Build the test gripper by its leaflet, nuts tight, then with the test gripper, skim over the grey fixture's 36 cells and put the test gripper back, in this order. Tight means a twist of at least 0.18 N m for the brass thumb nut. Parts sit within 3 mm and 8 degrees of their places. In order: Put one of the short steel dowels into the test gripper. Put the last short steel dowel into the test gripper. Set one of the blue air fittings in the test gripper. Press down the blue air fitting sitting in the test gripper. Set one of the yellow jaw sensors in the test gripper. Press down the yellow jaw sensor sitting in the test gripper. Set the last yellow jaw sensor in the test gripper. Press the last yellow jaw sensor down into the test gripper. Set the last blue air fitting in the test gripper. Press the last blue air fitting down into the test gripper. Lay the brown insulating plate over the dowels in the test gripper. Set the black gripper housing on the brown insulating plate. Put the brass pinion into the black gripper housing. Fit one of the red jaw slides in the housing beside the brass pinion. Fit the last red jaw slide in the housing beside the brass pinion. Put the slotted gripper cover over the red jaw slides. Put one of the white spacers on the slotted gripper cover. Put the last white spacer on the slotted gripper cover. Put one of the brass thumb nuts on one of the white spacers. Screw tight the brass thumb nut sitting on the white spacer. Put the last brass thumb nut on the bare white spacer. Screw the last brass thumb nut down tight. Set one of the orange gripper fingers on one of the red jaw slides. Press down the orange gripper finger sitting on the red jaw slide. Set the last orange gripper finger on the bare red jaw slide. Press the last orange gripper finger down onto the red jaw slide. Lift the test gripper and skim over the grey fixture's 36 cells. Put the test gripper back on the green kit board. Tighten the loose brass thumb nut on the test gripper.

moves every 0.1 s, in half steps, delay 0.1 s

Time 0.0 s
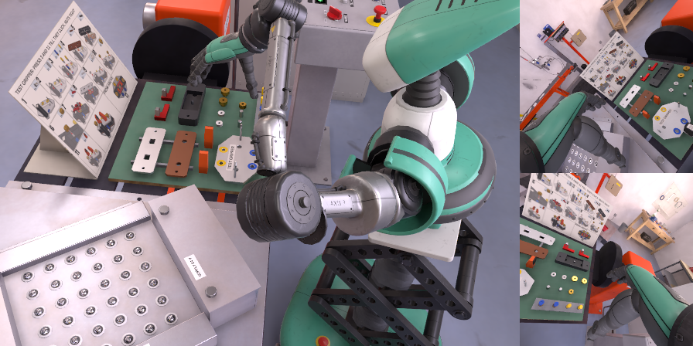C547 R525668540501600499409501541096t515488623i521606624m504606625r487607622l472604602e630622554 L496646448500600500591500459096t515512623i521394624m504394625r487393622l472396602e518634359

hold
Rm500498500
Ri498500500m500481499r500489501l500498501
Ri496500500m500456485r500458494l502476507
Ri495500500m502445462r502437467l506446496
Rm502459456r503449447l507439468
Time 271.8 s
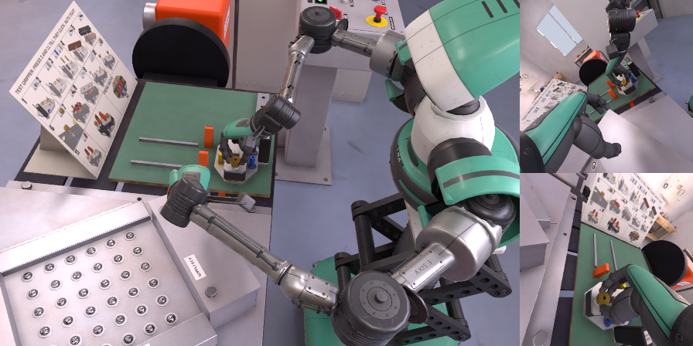C547 R503716463501600499421501561014t509531624i524560625m506560625r490540560l479540554e549661528 L485694410499598520502520402067t515494625i524412626m506412625r490460566l479461559e553659333

hold
Rt514527489r500501498l500501498
Ri496486495r500501498
Rt515527489m500489495
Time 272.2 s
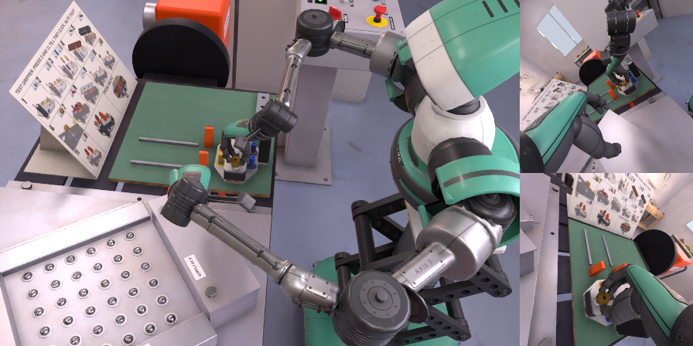C547 R503716463501600499425501566013t509531623i525560625m505558624r490541557l478541552e549662528 L485694410499598520502520402067t515494625i524412626m506412625r490460566l479461559e553659333

hold
R497498500500498500500t510517495i498490497m500493497l500501500
R497498500500492500500t501503499i500498499m500499499l500500501
R497498500500488500500t499500500i501500500m500501500l500499500
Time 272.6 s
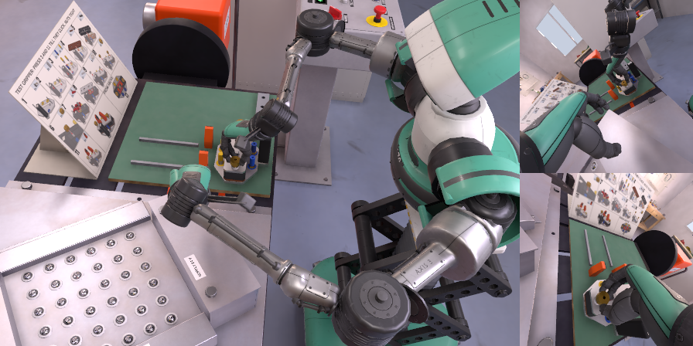C547 R503716463501600499423501564015t510530624i524561626m505559624r490542556l478541552e549661528 L485694410499598520502520402067t515494625i524412626m506412625r490460566l479461559e553659333

Rt499499500i500501500m500502500l500499500
R500498500500490500500t500499500i500502500m500502500
R500498500500474500500t501499500i500503500m500503500
R500500500500450500500t503494500i500508500m500508500r500499502l501500502
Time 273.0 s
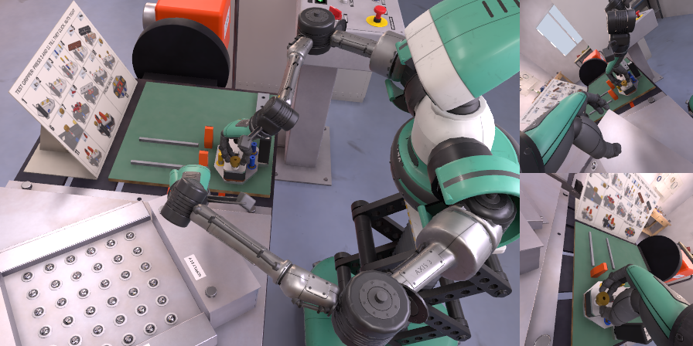C547 R502716463501600499416501554020t509527624i525563626m505562624r490542556l478540552e551661531 L485694410499598520502520402067t515494625i524412626m506412625r490460566l479461559e553659333

R500500500500424500500t505494500i499507500m501509501r500499506l501499503e542490557
R501500501500416500500t506502501i499494500m501497501r500499510l501499508
R501498501499428501500t504502501i499494500m501496501
R503498500499450501500t502501500i500493499m500495500
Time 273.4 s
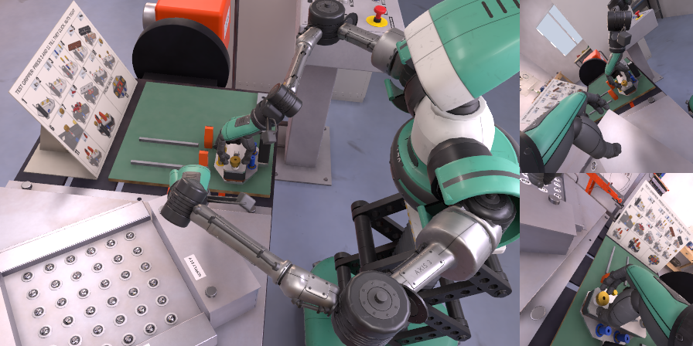C547 R502716463501600500400501503023t515525625i524563626m506564626r490540565l479539559e559660542 L485694410499598520502520402067t515494625i524412626m506412625r490460566l479461559e553659332

R501500499499476501500m500494500
hold
Ri499499500m500494500
R503500500500508500500t501509499i499496499m500497498r500500499l500500499
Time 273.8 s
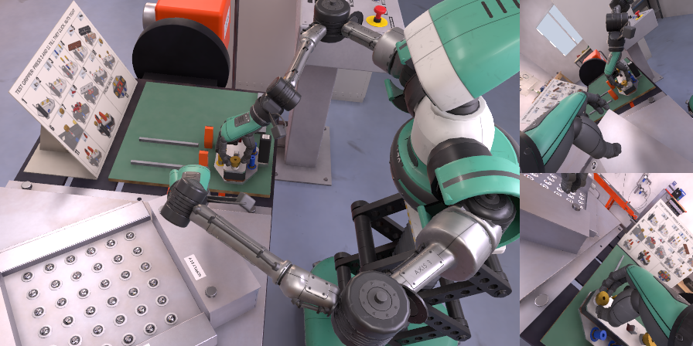C547 R502716463500600499400500493022t515524624i524562625m506560626r490540567l479539560e561660544 L485694410499598520502520402067t515494625i524412626m506412625r490460566l479461559e553659332

R503500500500528500500t502519495i498491497m500492495r500500497l500500497e483494483
R503500500500556497500t503528491i498486495m499488493
R500498500500584497500t503524492r500500497l501500497
R500498500500592500500t504518495i498489496m499492496r500500497l501501498e445504430
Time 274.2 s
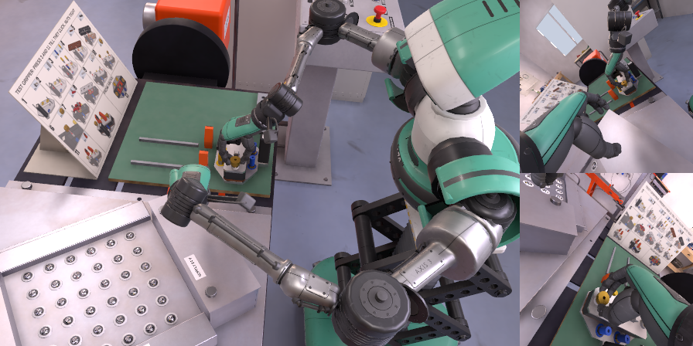C547 R502716463501600499405502531015t512529623i525561625m506558624r490540563l479539557e555660537 L485694410499598520502520402067t515494625i524412626m506412625r490460566l479461559e553659333

R501498499501578501500t507520493i497488496m500491496r500500497l501501498
R501498499501554499500t510523492i497488496m500490495r500500497l500500498
R501498499501526499500t511524491m500489495r500500497l500500498
Rt513523492i497487495m500491496l500500498
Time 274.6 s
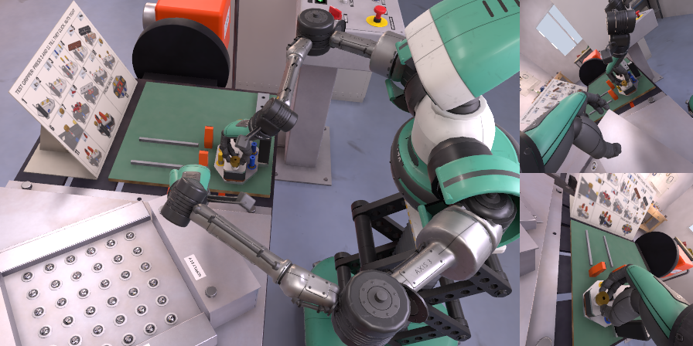C547 R503716463501600499425501566012t508531623i524560625m506557624r490540560l479540554e549662528 L485694410499598520502520402067t515494625i524412626m506412625r490460566l479461559e553659333

R499498499500502500500r500501497l500501498
hold
Rt514523492i497486495l500501498
Rt515523491i497486494r499501499
R500498497500498500500t510514496i498491497m500495498r500501499
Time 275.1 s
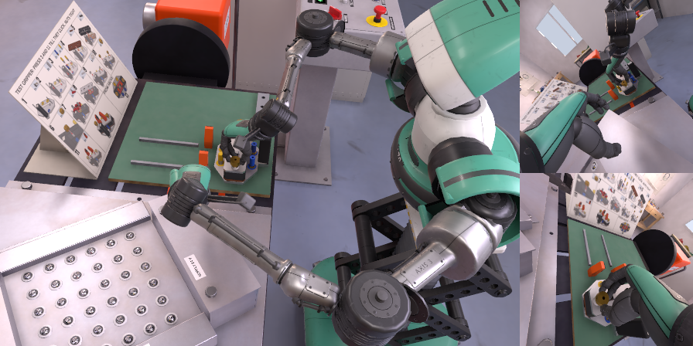C547 R503716463501600499425501567012t509531623i525560625m506557624r490541557l479541551e549662528 L485694410499598520502520402067t515494625i524412626m506412625r490460566l479461559e553659333

R499498496500490500500t501502500i499499500m500499500r500500501l500500501
R497498497500486500500t500499500i499501500m500501500
Rt500498500i499501500m500501500r500499501
R500498497500490500500t501498500i500502500m500502500
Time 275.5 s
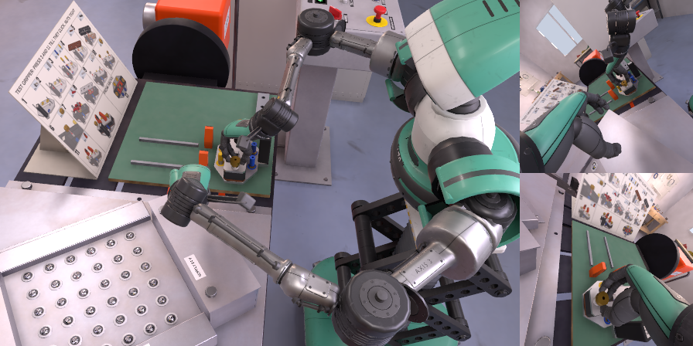C547 R503716463501600499421501562016t508529623i525562625m506558624r490541558l478541552e549661529 L485694410499598520502520402067t515494625i524412626m506412625r490460566l479461559e553659333

R499498496500472500500t501498500i500502500m500503500
R497498497500450500500t502494500i500507499m500511500r500500502l501499502e525490540
R500500500499426499500t504495501i499507500m500511500r500500504l500499504
R501500501500416500500t506504501i499496500m501503501r500499508l500498507
